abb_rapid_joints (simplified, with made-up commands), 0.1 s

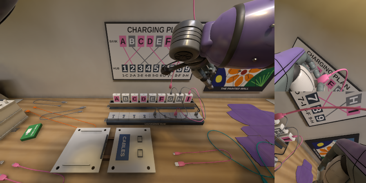R joints 154 38 -110 107 64 -115 64, 527 -270 267, -19 -65 -74, 93 -37 9, 14, tips 15 27 125, 15 67 126, 6 44 74, -10 40 66. L joints 157 6 -73 85 54 -95 145, 558 -117 531, 67 -61 -42, -67 -74 0, 4, tips 18 -33 106, 18 -60 108, 7 -45 63, -10 -43 56. Torso joints 340. Base. Head 0 33. Camera 200 0 441, 84 0 -54, 0 -100 0
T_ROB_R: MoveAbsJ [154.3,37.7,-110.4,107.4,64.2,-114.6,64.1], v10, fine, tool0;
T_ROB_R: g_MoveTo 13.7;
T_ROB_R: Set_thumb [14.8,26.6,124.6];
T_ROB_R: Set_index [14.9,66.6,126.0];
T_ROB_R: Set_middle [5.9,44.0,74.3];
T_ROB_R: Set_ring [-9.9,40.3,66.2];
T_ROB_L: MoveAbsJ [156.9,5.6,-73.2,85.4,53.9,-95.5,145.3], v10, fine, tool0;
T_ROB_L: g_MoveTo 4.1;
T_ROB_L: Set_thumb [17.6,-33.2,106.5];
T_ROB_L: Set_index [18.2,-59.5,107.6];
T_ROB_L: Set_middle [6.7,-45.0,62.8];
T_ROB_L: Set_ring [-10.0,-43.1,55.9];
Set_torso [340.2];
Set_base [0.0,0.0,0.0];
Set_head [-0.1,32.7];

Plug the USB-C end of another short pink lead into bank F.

T_ROB_R: MoveAbsJ [157.9,22.5,-115.6,98.7,75.6,-115.5,70.4], v800, fine, tool0;
T_ROB_R: g_MoveTo 13.8;
T_ROB_R: Set_thumb [15.2,27.5,124.6];
T_ROB_R: Set_index [15.4,66.5,126.0];
T_ROB_R: Set_middle [6.1,43.7,74.6];
T_ROB_R: Set_ring [-9.9,40.2,66.4];
T_ROB_L: MoveAbsJ [156.8,5.6,-73.2,85.6,53.8,-95.4,145.5], v10, fine, tool0;
T_ROB_L: g_MoveTo 0.0;
T_ROB_L: Set_thumb [18.5,-41.3,102.4];
T_ROB_L: Set_index [20.1,-49.7,101.6];
T_ROB_L: Set_middle [6.7,-45.1,62.8];
T_ROB_L: Set_ring [-10.0,-43.2,55.9];
Set_torso [341.1];
